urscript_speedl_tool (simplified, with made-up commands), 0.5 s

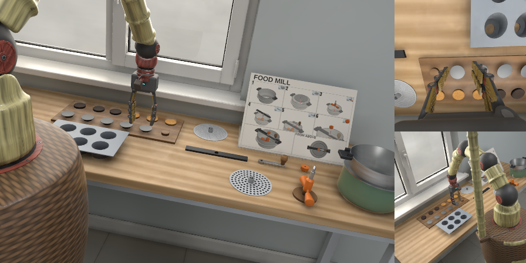R -134 597 1182, -1 100 -2, -99 0 13, 63. Base. Camera 668, 6 47 88, 99 -13 0

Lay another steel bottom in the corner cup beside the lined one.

speedl(in_tool([-0.038, -0.021, 0.028, 0.00, 0.00, 0.00]), a=5)
rq_move(133)
set_base([0.000, 0.000, 0.000])
